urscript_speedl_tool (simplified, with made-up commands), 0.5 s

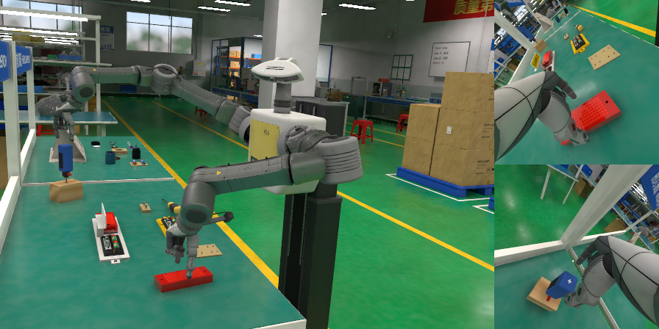R -709 308 1726, 0 100 0, -84 0 55, 45, tips 12 9 134, 16 93 135, 7 47 80, -11 43 71. L -136 520 1081, 0 100 0, 51 0 -86, 50, tips 11 -5 134, 16 -97 135, 7 -47 80, -11 -43 71. Base. Camera 568, 1 21 98, 100 -6 0

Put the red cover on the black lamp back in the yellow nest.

right: speedl(in_tool([-0.001, 0.000, 0.000, 0.00, 0.00, 0.00]), a=5)
right: rq_move(146)
right: set_thumb([0.000, 0.000, 0.000])
right: set_index([0.000, 0.000, 0.000])
right: set_middle([0.000, 0.000, 0.000])
right: set_ring([0.000, 0.000, 0.000])
left: speedl(in_tool([-0.001, 0.000, 0.030, 0.00, 0.00, 0.00]), a=5)
left: rq_move(144)
left: set_thumb([0.002, -0.006, 0.000])
left: set_index([0.000, 0.008, 0.000])
left: set_middle([0.000, 0.000, 0.000])
left: set_ring([0.000, 0.000, 0.000])
set_base([0.000, 0.000, 0.000])
